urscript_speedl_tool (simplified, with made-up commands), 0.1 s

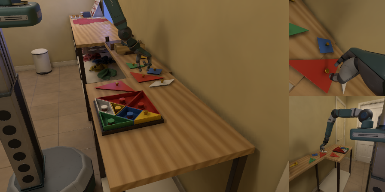R -4 468 1179, -1 99 -13, 94 5 34, 16, tips 15 25 124, 16 68 125, 7 44 74. Base. Camera 532, 0 48 88, 100 1 0

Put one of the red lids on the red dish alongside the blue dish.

speedl(in_tool([0.039, -0.006, 0.097, 0.00, 0.00, 0.00]), a=5)
rq_move(214)
set_thumb([0.000, 0.000, 0.000])
set_index([0.000, 0.000, 0.000])
set_middle([0.000, 0.000, 0.000])
set_base([0.000, 0.000, 0.00])
